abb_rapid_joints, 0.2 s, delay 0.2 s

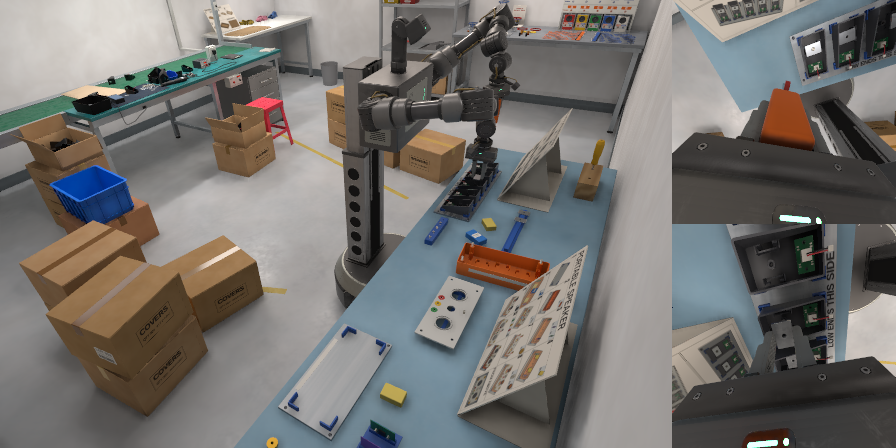R joints 104 4 -108 111 -69 7 107, 427 -35 85, 0 0 -100, -100 0 0, 25. L joints 133 37 -110 134 -71 29 152, 390 236 245, 0 0 -100, -55 -83 0, 42. Torso joints 678. Base. Camera 765 -1593 931, -46 68 -57, 85 52 -6
T_ROB_R: MoveAbsJ [104.1,4.2,-107.9,111.3,-69.1,7.4,106.5], vmax, fine, tool0;
T_ROB_R: g_MoveTo 24.8;
T_ROB_L: MoveAbsJ [132.5,37.1,-110.0,134.1,-71.2,28.5,152.5], vmax, fine, tool0;
T_ROB_L: g_MoveTo 41.8;
Set_torso [678.4];
Set_base [0.0,0.0,0.0];

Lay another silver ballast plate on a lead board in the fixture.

T_ROB_R: MoveAbsJ [102.3,3.6,-108.8,110.9,-68.9,5.4,107.2], vmax, fine, tool0;
T_ROB_R: g_MoveTo 13.8;
T_ROB_L: MoveAbsJ [132.6,37.1,-110.0,134.0,-71.2,28.7,152.4], vmax, fine, tool0;
T_ROB_L: g_MoveTo 31.8;
